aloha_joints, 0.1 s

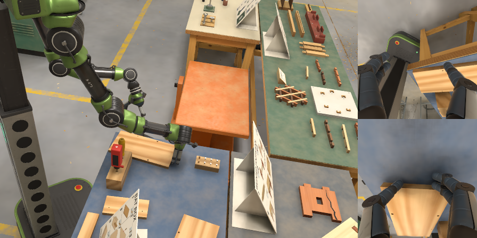R joints 24 17 56 44 -71 94, 533 -338 799, -7 8 -99, -64 -77 -2, 59, tips 0 -39 146, 12 38 146, -12 37 147. L joints -22 7 78 37 -66 129, 452 -14 844, -19 -5 -98, 38 -92 -3, 112, tips 0 65 146, 12 -64 146, -12 -64 146. Torso joints 764. Base. Camera -243 -1361 2108, 46 62 -64, 84 -53 9
[-0.387, 0.115, 1.354, 0.642, -1.153, 2.252, 0.88, 0.000, 0.065, 0.146, 0.012, -0.064, 0.146, -0.012, -0.064, 0.146, 0.420, 0.294, 0.976, 0.760, -1.243, 1.636, 0.47, 0.000, -0.039, 0.146, 0.012, 0.038, 0.146, -0.012, 0.037, 0.147, 0.764, 0.000, 0.000, 0.000]

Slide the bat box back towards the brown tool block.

[-0.387, 0.115, 1.354, 0.642, -1.153, 2.252, 0.89, 0.000, 0.065, 0.146, 0.012, -0.064, 0.146, -0.012, -0.064, 0.146, 0.387, 0.237, 1.051, 0.756, -1.250, 1.658, 0.47, 0.000, -0.039, 0.146, 0.012, 0.038, 0.147, -0.012, 0.038, 0.147, 0.764, 0.000, 0.000, 0.000]
